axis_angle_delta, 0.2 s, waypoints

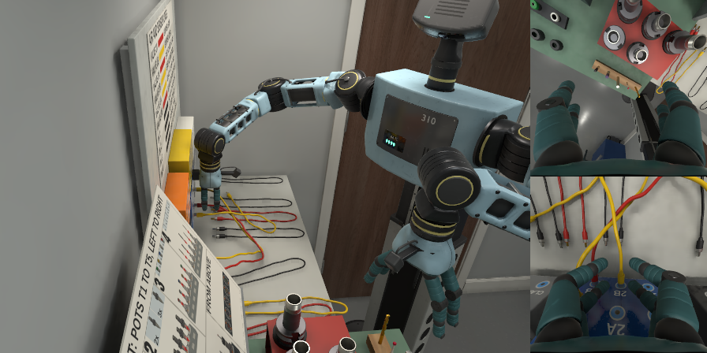R 437 -432 952, -5 -10 -99, 49 87 -11, 27, tips 19 -22 131, 19 22 131, -19 22 131, -19 -21 131. L 471 270 1175, 0 0 -100, 0 -100 0, 112, tips 19 66 131, 19 -66 131, -19 -66 131, -19 66 131. Base. Camera 952 484 1646, -54 -68 -49, -80 60 5

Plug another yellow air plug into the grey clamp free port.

right position: -2.4 0.2 5.3; rotation: 0.17 0.05 -0.98 2.8; gripper: 2.6; thumb: 0.0 0.0 0.0; index: 0.0 0.0 0.0; middle: 0.0 0.0 0.0; ring: 0.0 0.1 0.0
left position: 0.0 0.0 0.0
base: 0.0 0.0 0.0
